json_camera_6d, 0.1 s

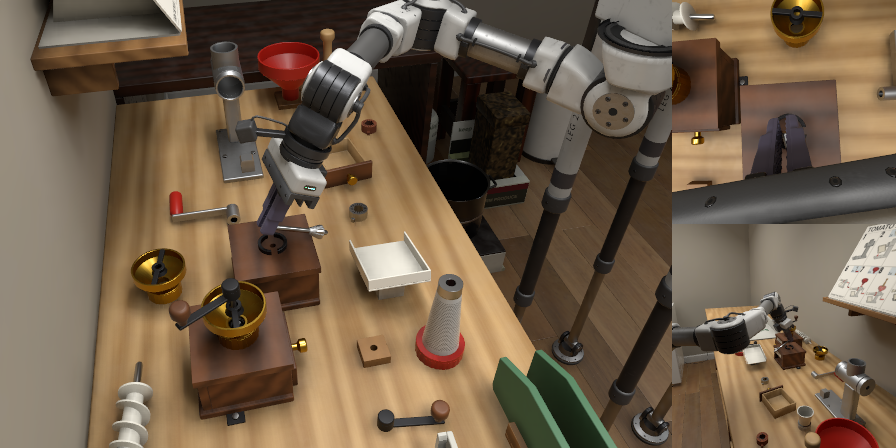R -102 -1 892, -43 77 47, -38 -63 68, 7. Camera 714, 0 -75 -66
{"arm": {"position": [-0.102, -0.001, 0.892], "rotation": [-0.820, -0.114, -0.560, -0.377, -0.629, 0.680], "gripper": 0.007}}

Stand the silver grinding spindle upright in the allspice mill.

{"arm": {"position": [-0.102, 0.002, 0.894], "rotation": [-0.820, -0.114, -0.560, -0.377, -0.629, 0.680], "gripper": 0.000}}
